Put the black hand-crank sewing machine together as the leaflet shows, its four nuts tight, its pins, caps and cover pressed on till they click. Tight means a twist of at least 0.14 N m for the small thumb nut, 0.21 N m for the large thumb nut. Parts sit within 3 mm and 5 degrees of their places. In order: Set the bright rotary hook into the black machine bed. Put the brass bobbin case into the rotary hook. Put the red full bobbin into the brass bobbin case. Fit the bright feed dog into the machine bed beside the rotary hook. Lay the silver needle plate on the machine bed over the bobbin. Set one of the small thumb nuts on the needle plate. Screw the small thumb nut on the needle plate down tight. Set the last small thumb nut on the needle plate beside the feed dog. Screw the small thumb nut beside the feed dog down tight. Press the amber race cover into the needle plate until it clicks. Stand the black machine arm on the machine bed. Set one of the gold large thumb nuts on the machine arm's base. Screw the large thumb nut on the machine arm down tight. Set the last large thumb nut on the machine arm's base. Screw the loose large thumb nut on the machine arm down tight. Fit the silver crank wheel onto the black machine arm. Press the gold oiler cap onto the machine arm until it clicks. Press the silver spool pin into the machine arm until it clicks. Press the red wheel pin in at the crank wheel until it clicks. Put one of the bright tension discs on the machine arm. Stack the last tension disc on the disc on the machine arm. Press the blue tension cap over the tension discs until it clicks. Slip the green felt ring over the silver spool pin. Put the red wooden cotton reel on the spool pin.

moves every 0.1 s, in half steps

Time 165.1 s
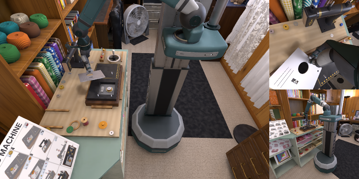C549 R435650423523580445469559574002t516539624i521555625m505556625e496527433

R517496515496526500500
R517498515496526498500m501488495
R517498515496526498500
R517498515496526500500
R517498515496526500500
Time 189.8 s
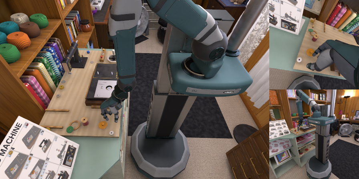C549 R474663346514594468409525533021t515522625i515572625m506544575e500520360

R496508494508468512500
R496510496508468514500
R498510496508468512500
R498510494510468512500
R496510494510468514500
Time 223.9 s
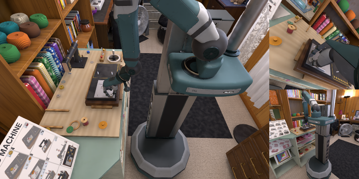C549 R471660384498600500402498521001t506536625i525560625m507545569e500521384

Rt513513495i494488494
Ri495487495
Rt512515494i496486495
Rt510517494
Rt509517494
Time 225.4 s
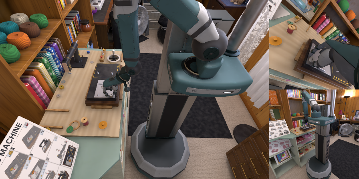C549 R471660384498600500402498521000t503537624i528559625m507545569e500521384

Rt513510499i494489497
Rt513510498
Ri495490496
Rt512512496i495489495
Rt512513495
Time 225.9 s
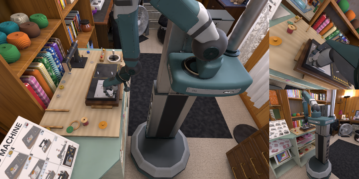C549 R471660384498600500402498521002t506536625i524560626m507545569e500521384

Rt512514495i495487495
Rt512515494
Rt512516494
Ri499485495
Rt504500500i497501500
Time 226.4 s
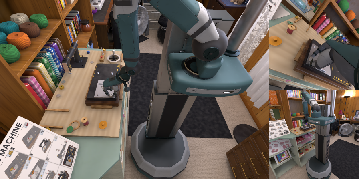C549 R471660384498600500402498521006t514533625i517563626m507545569e500521384

Rt503497500i498503500
Rt502496499i499504499
Rt498497499i501503499
Rt492499500i507501500
Rt486503500i512497500
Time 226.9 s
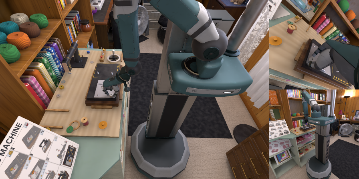C549 R471660384498600500402498521012t515529624i517568625m507545569e500521384

Rt486506500i513494500
Rt492508500i508493499
Rt501511499i500490498
Rt509514498i494486496
Rt512515497i493485495
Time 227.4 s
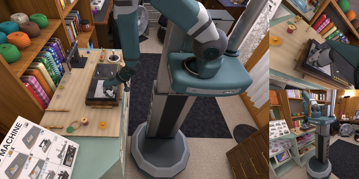C549 R471660384498600500402498521000t503538624i527558624m507545569e500521384

Rt513510499i495490497
Rt513510498i495490497
Rt513511497i495490496
R503504520t513512496i495489495
Rt512513495i495487495
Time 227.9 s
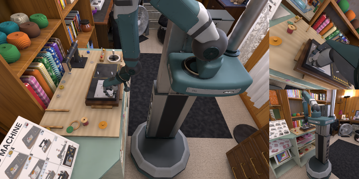C549 R471660384498600500402498521002t507536625i524561625m507545569e500521384

Rt512515494
Rt512516494i496487495
hold
Ri499485495
Rt504499500i498502500
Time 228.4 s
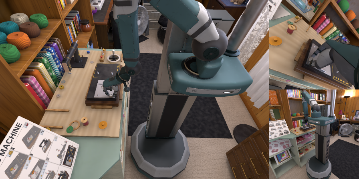C549 R470661384498600500402498521006t514533625i517563625m507545569e500521384

Rt502496500i498505500
hold
Rt495498499i504503499
Rt488501500i510499500
Rt485505500i513495500
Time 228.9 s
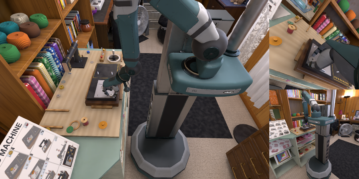C549 R471661384498600500402498521012t512530624i519567625m507545569e500521384

R505502522t489507500i511493500
Rt498510499i504491499
Rt507513498i497488497
Rt511515497i493485495
Rt513510499i494489497
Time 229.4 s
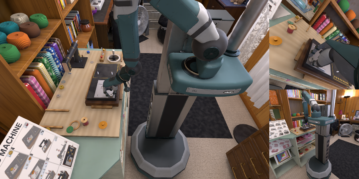C549 R471661384498600500402498521000t504538624i527558625m507545569e500521384

Rt513510498
Rt513511497i495490496
Ri495489495
Rt512513495i494488494
Rt512515494
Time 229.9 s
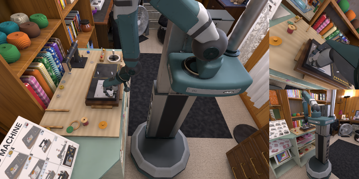C549 R471661384498600500402498521004t508535625i523561625m507545569e500521384

Rt512516494i495486495
Rt511517494
hold
Rt504500500i499501500
Rt502497500i500503500
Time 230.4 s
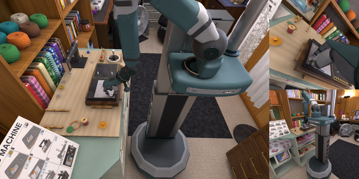C549 R471661384498600500402498521006t516533625i515564626m507545569e500521384

Rt501496499i499504499
Rt497497499i502503499
Rt491499500i508500500
Rt486503500i513497500
Rt487506500i513494500
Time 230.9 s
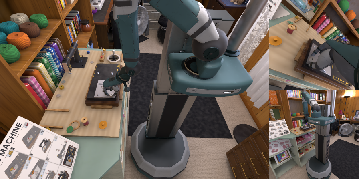C549 R471661384498600500402498521012t511529624i520567625m507545569e500521384

Rt494508499i506492499
Rt503512499i498489498
Rt510515498i493485496
Rt513511499i494489497
hold
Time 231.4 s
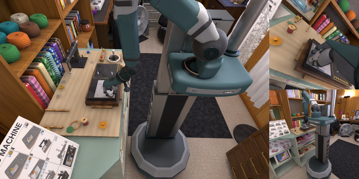C549 R471661384498600500402498521000t504537625i526559625m507545569e500521384

Rt513511497i496490496
Ri495489495
Rt513513496
Rt513514495i495488495
Ri496487495
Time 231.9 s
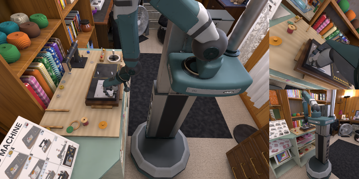C549 R471661384498600500402498521004t508535625i522561625m507545569e500521384

Rt512516494i496486495
hold
Rt506500499i497501500
Rt504498499i499503500
Rt502496500i499505500
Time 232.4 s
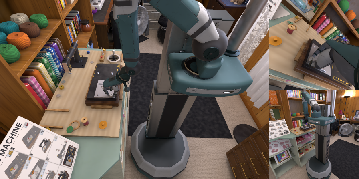C549 R471661384498600500402498521008t516532624i515565626m507545569e500521384

Rt499497500i500503500
Rt493498500i505501500
Rt488502500i511497500
Rt485506500i513494500
Rt490508500i509493499
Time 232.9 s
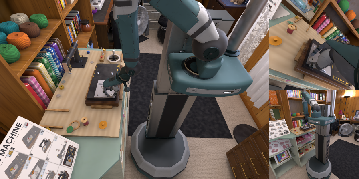C549 R471661384498600500402498521009t506531625i525565626m507545569e500521384

Rt500510499i502491498
Rt508514498i495487496
Rt512515497i493485496
Rt513510498i495490497
Ri496490497
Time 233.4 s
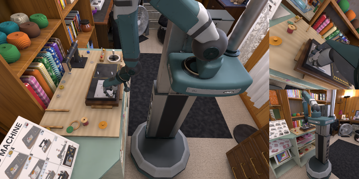C549 R471661384498600500402498521000t504537625i526559625m507545569e500521384

Rt513511497i496490496
Rt513512496i495489495
Rt513513495i494489494
Rt513514495
Ri496487495
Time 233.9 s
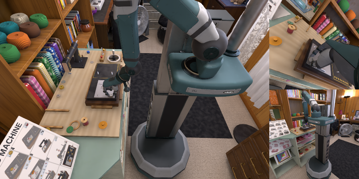C549 R471661384498600500402498521005t509534624i520562625m507545569e500521384

Rt511517494
hold
Rt505499499i498501500
Rt503496500i497504500
Rt502496500i498504500
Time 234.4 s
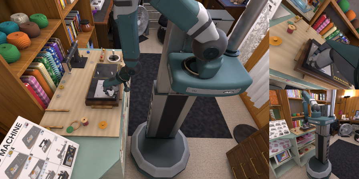C549 R471661384498600500402498521008t516532624i516565625m507545569e500521384

Rt497497500i503503500
Rt490500500i509500500
Rt485504500i513496500
Rt487506500i512494500
Rt496509499i505492499
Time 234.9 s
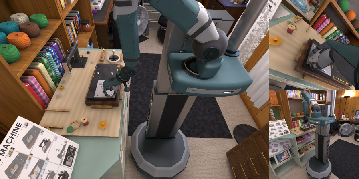C549 R471661384498600500402498521008t503532625i527564626m507545569e500521384

Rt505513498i497488497
Rt511516497i493485495
Rt513511499i494489497
hold
Rt513511497
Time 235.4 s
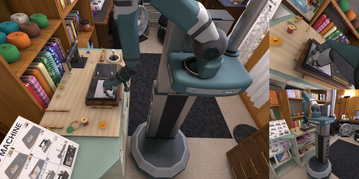C549 R471661384498600500402498521000t505537625i525559625m507545569e500521384

Ri495489495
Rt513513495
Ri495488495
Rt512515494i495487494
Rt512516494i496486495
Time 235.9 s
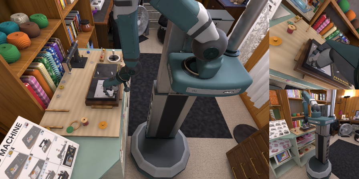C549 R471661384498600500402498521005t510534625i520562625m507545569e500521384

hold
Rt505500500i498501500
Rt502497500i499503500
Rt501496500i499504500
Rt498497499i501503499
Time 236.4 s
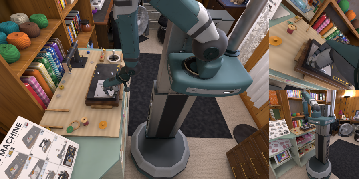C549 R471661384498600500402498521010t516531625i515566625m507545569e500521384

Rt492499500i507501500
Rt487503500i512497500
Rt486506500i513494500
Rt492508499i508493499
Rt502511499i500490498
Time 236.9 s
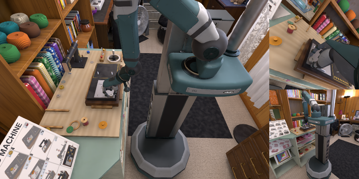C549 R471661384498600500402498521005t502534624i529562625m507545569e500521384

Rt510514498i495486496
Rt512515497i493485495
Rt513510498i495490497
Ri495490497
Rt513511497i495490496
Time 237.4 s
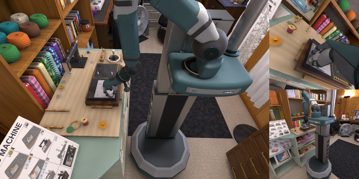C549 R471661384498600500402498521000t505537625i526559625m507545569e500521384

Rt513512496i495489495
Rt513513495i495488495
Rt513515495i495487495
Rt512516494
hold
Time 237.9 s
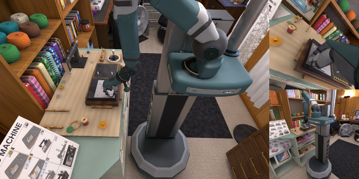C549 R470661384498600500402498521006t512533625i518563625m507545569e500521384

hold
Rt504499500i498502500
Rt503496500i498505500
Rt501496500
Rt495497499i504502499
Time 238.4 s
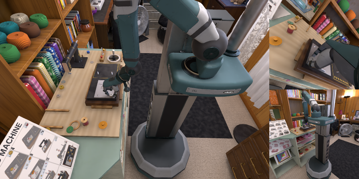C549 R471661384498600500402498521010t517531625i515566626m507545569e500521384

Rt488501500i510499500
Rt485505500i513495500
Rt489507500i510494500
Rt498510499i503491499
Rt507513498i496487497
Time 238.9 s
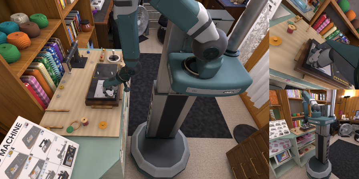C549 R471661384498600500402498521003t502535624i529561625m507545569e500521384

Rt511515497i493485495
Rt513510499i495490497
Rt512510498i495490496
Rt513511497
Ri495489495
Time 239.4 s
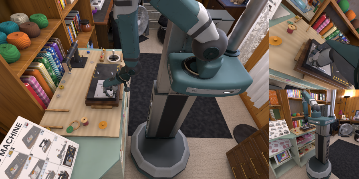C549 R471661384498600500402498521001t506536625i525560625m507545569e500521384

Rt513513495i495488495
Rt513514495i495488495
Rt512515494i496487495
Rt511517494
Ri499485495
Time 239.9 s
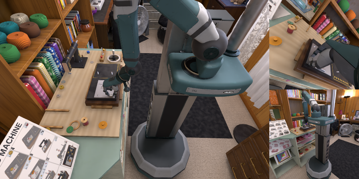C549 R471661384498600500402498521006t513533625i517563625m507545569e500521384

Rt504500500i498501500
Rt503497500i498504500
Rt502496500i499504500
Rt498497499i502503499
Rt491499500i508500500
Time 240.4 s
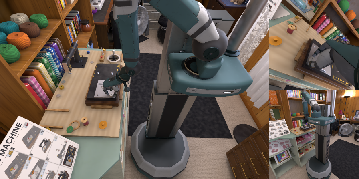C549 R471661384498600500402498521011t516530625i515567625m507545569e500521384

Rt486504500i512497500
Rt486506500i512494500
Rt494508499i507492499
Rt504512499i499489498
Rt511515498i494485496
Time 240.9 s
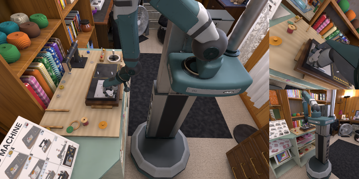C549 R471661384498600500402498521001t502537624i528559624m507545569e500521384

Rt514511499i494489497
Rt513510498
R503504522i495490496
Rt512512496i495489495
Rt512513496i494489495
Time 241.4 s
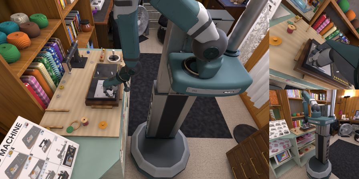C549 R471661384498600500402498521002t506536625i524560625m507545569e500521384

Rt513514495
Rt513515495i495487495
Rt513516494
hold
Rt506500499i498501500
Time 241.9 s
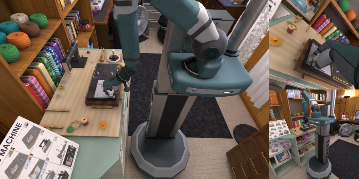C549 R471661384498600500402498521006t512533625i516563625m507545569e500521384

Rt505498500i498503500
Rt505496500i499505500
Rt502497500
Rt494499500i506502500
Rt488502500i511498500
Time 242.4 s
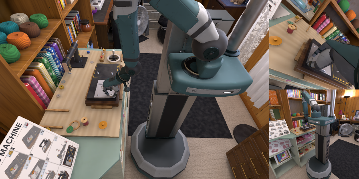C549 R471661384498600500402498521012t516529625i515567625m507545569e500521384

Rt485506500i513494500
Rt490507499i509493499
Rt499510499i501491498
Rt508514498i495487497
Rt512516497i493485495
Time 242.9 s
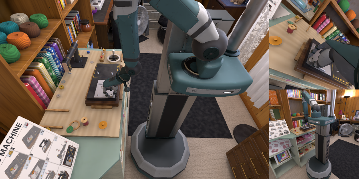C549 R471661384498600500402498521001t502536624i527559624m507545569e500521384

Rt514512498i495490497
hold
Rt512513497i496490496
Rt512514495i496489495
Ri495488495
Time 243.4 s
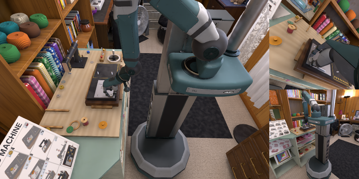C549 R471661384498600500402498521003t508534625i524560625m507545569e500521384

Rt512516494i495487495
Ri495487495
hold
Rt509519493
Rt505500499i499502500
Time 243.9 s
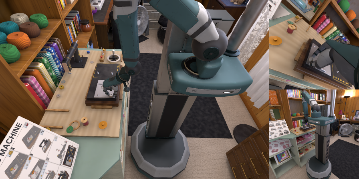C549 R470661384498600500402498521007t512532625i516562625m507545569e500521384

Rt505497499i499505500
Ri499505500
Rt497498500i503503500
Rt490501500i509500500
Rt485504500i513496500
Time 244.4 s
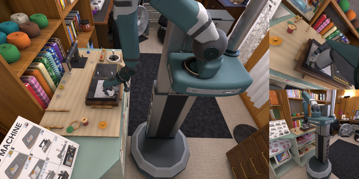C549 R471661384498600500402498521012t513529624i518567625m507545569e500521384

Rt487506500i512494500
Rt496509499i505492499
Rt505513499i497488498
Rt511516497i493485495
Rt514512499i494489497
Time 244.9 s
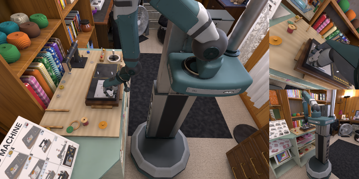C549 R471661384498600500402498521001t503536625i527558625m507545569e500521384

Rt513512498
Rt512512497
Rt511513495i495489495
Rt512514495
Rt512515494i495488494
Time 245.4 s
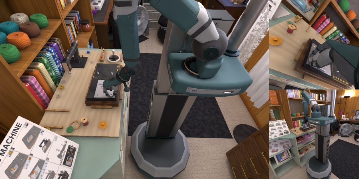C549 R470661384498600500402498521004t509533625i522560625m507545569e500521384

Rt511517494i496487495
hold
Rt510518494i498486495
Rt505501499i497501500
Rt505498499i497504500
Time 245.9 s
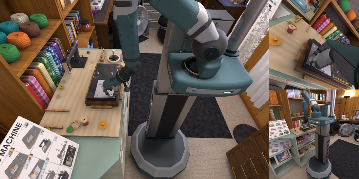C549 R470661384498600500402498521007t512532625i517562625m507545569e500521384

Rt505497499i499506500
Rt499498500i501504500
Rt492499500i507501500
Rt487503500i512497500
Rt486506500i513494500
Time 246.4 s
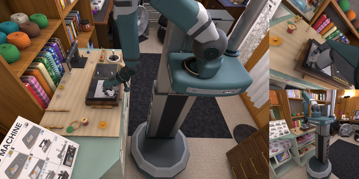C549 R471661384498600500402498521011t510530624i521567625m507545569e500521384

Rt492508500i507493500
Rt502511499i500490498
Rt509515498i494486496
Rt512516497i493485495
Rt513512498i495490497
